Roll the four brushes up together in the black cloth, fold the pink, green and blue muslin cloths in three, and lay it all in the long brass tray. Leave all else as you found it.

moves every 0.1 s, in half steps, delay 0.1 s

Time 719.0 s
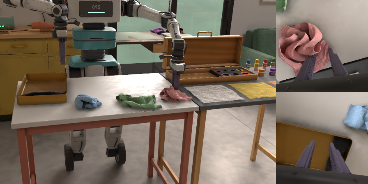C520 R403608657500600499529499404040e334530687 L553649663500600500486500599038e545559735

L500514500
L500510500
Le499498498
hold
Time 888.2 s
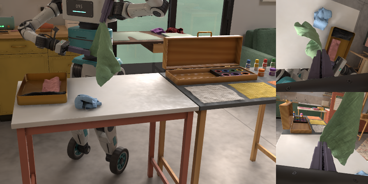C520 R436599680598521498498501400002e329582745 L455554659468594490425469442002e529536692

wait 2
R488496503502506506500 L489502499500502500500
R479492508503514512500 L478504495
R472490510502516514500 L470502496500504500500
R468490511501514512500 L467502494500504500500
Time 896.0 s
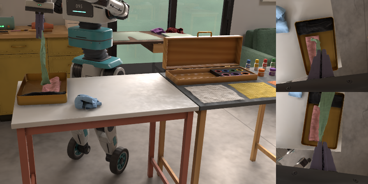C520 R365573698506596473402501479002e318494776 L377573645490599498403489479002e451527675

hold
hold
hold
hold
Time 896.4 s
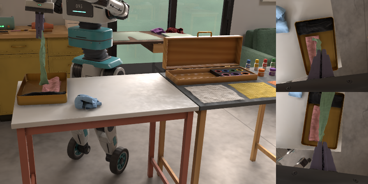C520 R365574698506596473402501479002e318494776 L377573645490599498403489479002e451527675

R501510502 L499510498
R499518502 L498518499501500502500
R496520499 L498520499499500502500
R496518499 L498518499499500502500
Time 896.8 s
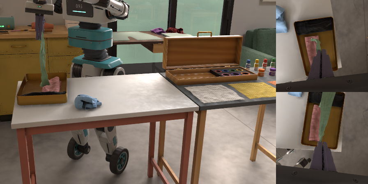C520 R365577698506596473402501479002e317495775 L377577645488599497403488479002e452528674

R494516500 L495516497
R494514500 L493514498501500502500
R492514500 L491514498499500502500
R491512498 L491512498
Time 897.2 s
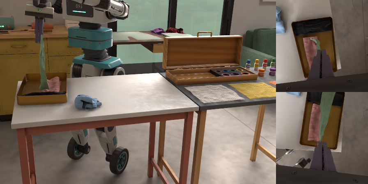C520 R364580698506596473402501479002e316496774 L375580644487599497403486479002e452530674

R489508499 L491508498499500502500
R489506497 L489508497
R487506497 L489506497499500502500
R487506497 L487506497499500502500
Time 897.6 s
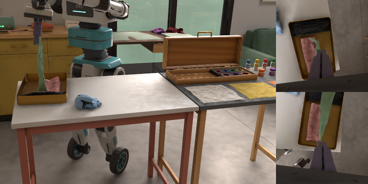C520 R361582697506596473402501479002e315498775 L373582644485599497404485479002e451531674

R487508497 L486506495499500504500
R485508498 L484508496
R484508496 L484508496499500502500
R482510496 L482510496499500504500
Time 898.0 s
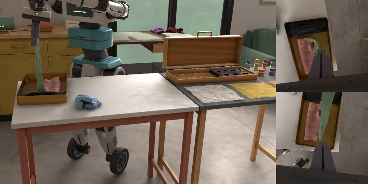C520 R358583696506596473402501479002e314499775 L370583643483598496404482479002e449533674

R482512496 L482512496499502504500
R482512496 L482512496499502504500
R481514497 L482512494497500505500
R480514495e496504501 L480514495497500505500
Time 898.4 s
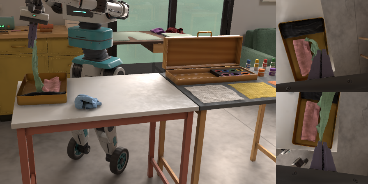C520 R354586696506596473402501479002e312501775 L366586642479598495405478479002e448534674

R478516495 L480518495499500504500
R478518495 L478520494499500504500e491504505
R478522495 L476522494499500504500
R476522496 L478522494499500504500
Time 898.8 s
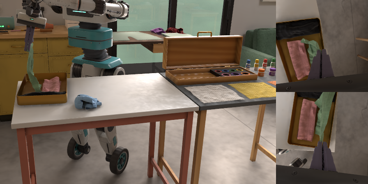C520 R349590694507596473402501479002e310503775 L361590641476597495405475479002e445536675

R478524495 L478524495497500505500
R480524495 L480524495497500505500
R481524497e487522497 L482524494499500504500
R482524496e481530499 L482522496499500504500
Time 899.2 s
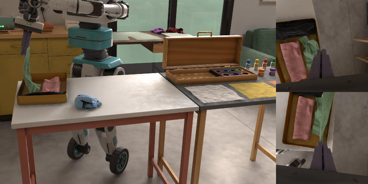C520 R344596693506596473402501479002e307507775 L356596640472596494406472479002e443539676

R484524496e485526498 L482524496
R487524497 L487524497499500502500
R487526499 L489524497499500504500
R489524499 L491524496
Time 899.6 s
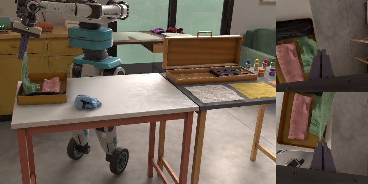C520 R341601693506596473402501479002e305512774 L353601640470595494407470480002e441543676

R493514498 L493514498
hold
L500500500
hold
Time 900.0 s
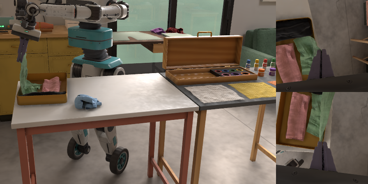C520 R341603693506596473402501479002e305513774 L352603639470595494407469479002e440544676

hold
R501506502 L500506500
R503512503e493514498 L502512499
R509514504e493518496 L508512500499500498500
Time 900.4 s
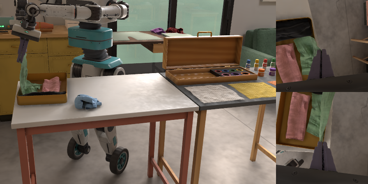C520 R341604693506596473402500479002e304514774 L352604640470595494407469480002e440544676

R513510503e497512495 L515508502501500496500
R520504505e500504494 L521506503501500496500
R524502506 L526504505500500494500
R527504507 L529506507502500493500
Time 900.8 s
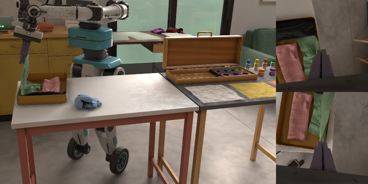C520 R345606694506596473402500479002e304515772 L357606640473596494406473479002e443545675

R529508507 L528506505502500493500
R527510507 L528510505502500493500
R527514507 L526514505502500491500
R526518505 L526518505502500491500
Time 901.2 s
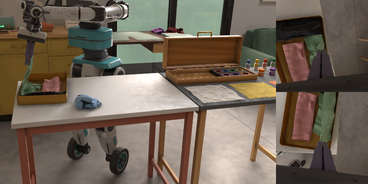C520 R351608695506596473402500478002e306514769 L363608642479598496405478479002e446545674

R524522506 L526522505502500491500
R525526508 L524526506502502491500
R524526506 L522526505501500489500
R522526506 L522526505501500489500
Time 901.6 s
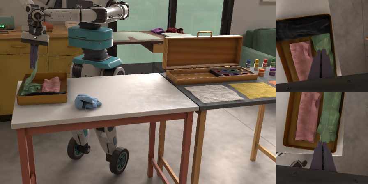C520 R357613696506596473402500479002e308515765 L368613643485599497403485479002e448547673

R522526506 L522528505502500491500
R522528505 L524528504502500491500
R520530505 L521528503502500491500e496500499
R518530506e515504477 L519530503502500491500e494504502
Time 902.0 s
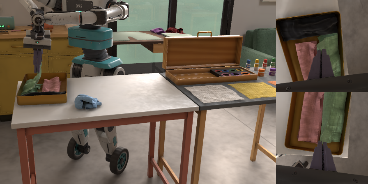C520 R361619697506596473402500479002e310517760 L373619644492600499403492479002e448548673

R518532506 L518530504502500491500
R518534506 L518534504501500489500
R516532506e504526482 L516534504502500491500
R509518504e499524490 L509520502
